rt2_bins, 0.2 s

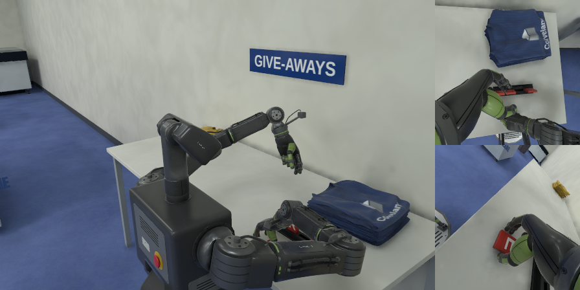R 411 91 15, 1 1 -100, -10 100 1, 55, tips 15 12 124, 24 83 125, 6 83 125, -10 40 64, -21 39 58. L 593 136 268, -41 -63 -66, -74 -19 65, 40, tips 15 -19 124, 24 -74 126, 6 -74 125, -10 -40 66, -21 -39 60. Base. Camera -340 -766 828, 51 79 -34, 83 -55 -3

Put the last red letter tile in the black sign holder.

0 128 128 128 129 128 128 178 128 136 126 127 123 127 128 123 127 128 128 127 128 128 127 128 128 128 128 128 128 149 128 128 128 128 128 128 128 128 128 128 128 128 128 128 128 128 128 128
